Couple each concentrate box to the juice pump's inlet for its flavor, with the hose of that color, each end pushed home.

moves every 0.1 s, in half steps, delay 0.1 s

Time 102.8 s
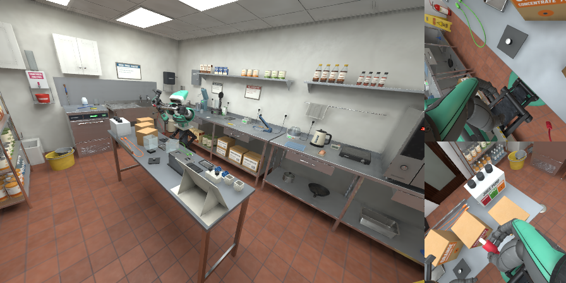C523 R312610794533563429418556511016t514529623i524561625m507559625r490543556l478542551e291612891 L357657761494576565428451550036t515479625i524428625m507428625r490460566l478461560e421603716

R522460504485496505500 L514514524521468488500
R522460502486494503500 L514516524523470490500
R522458502486494503500 L514516522523470492500
R522458504486496503500 L516516522525468495500
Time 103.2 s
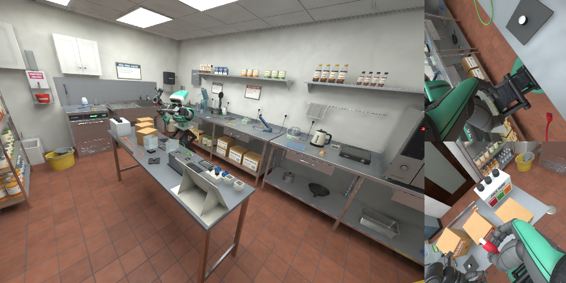C523 R317601795534556424416554503016t514529623i524561625m507559625r490543556l478542551e292611892 L359660766484566573416453525036t515479625i524428625m507428625r490460566l478461560e424607714

R522458504486496503500t505527490m498485492 L516514522524468497500
R522458504486496503500 L516514524524470499500
R522458504485494505500 L516516524524470501500
R522458504487494505500 L516516524526468503500
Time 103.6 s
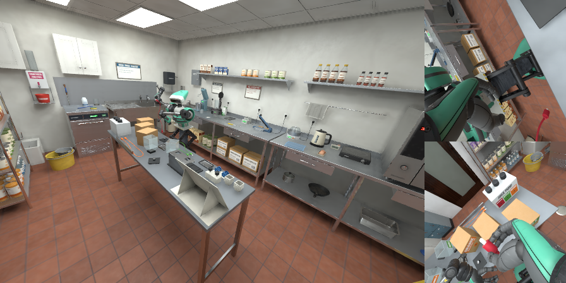C523 R321592795535549420415553495016t514529624i524561625m506559625r490543556l478542551e293609892 L361662771469554578412453497036t515479625i524428625m507428625r490460566l478461560e433613711

R522458504488496503500 L516516524526468503500
R522458502486496503500 L516516524526470503500
R520460502486496503500e506490505 L514516524526470503500
R518462504488496503500 L511516525526470503500
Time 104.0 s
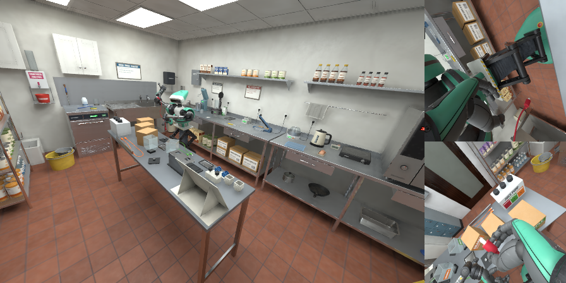C523 R326583796537542417414549487016t515529624i524561625m505559625r490543556l478542551e293607891 L363665775450539578416455469036t515479625i524428625m507428625r490460566l478461560e445621711

R516468504490496503500 L511520527524470502500
R514474503490496503500 L507524529524470501500
R510480501492498501500 L503528530526470499500
R506486501 L496534534526470499500
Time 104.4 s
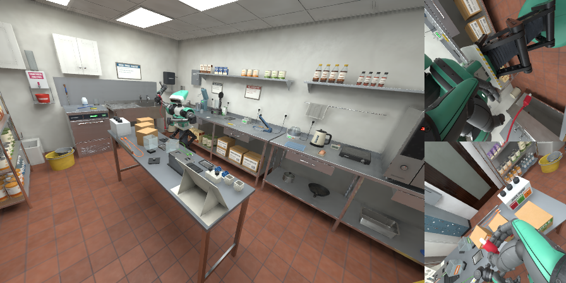C523 R329577796538536415414546480016t515529624i524561625m505559625r490543556l478542551e294605892 L365669781434525571426461445036t515479625i524428625m507428625r490460566l478461560e456627713

R504494500498500500500 L488540537524470497500
L480548540525470495500
L469558545525472493500
L463566550525472491500e451552491
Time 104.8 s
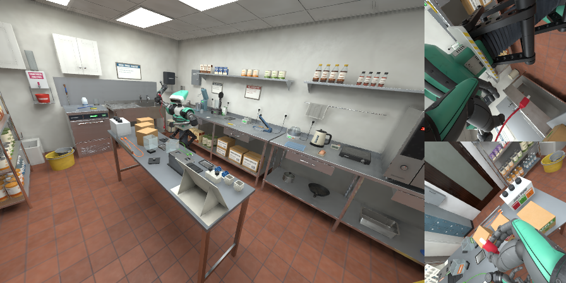C523 R330575797538534414413546479016t515529624i524561625m505559625r490543556l478542551e294604891 L362677788420514558440475424036t515479625i524428625m507428625r490460566l478461560e458634714

L459568550525474489500e446562494
L459564544523476490500e453572503
R500498500 L468548535517480494500
L479532524513486495500
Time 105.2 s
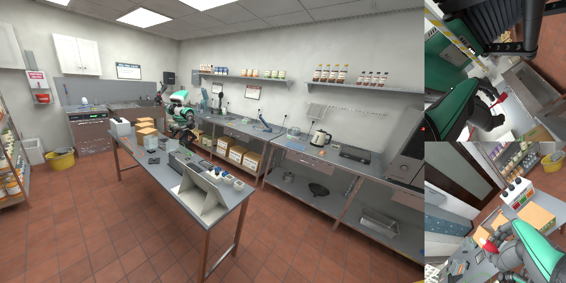C523 R330575797538534414413546479016t515529624i524561625m505559625r490543556l478542551e294604892 L353690797411511545454493411036t515479625i524428625m507428625r490460566l478461560e449647713

L491514513
hold
L500500500
R500500500
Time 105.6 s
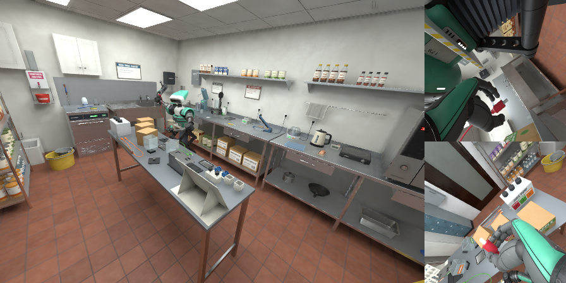C523 R330575797538534414413546479016t515529624i524561625m505559625r490543556l478542551e294604891 L350695800409511540460499408036t515479625i524428625m507428625r490460566l478461560e447653714

hold
hold
hold
hold
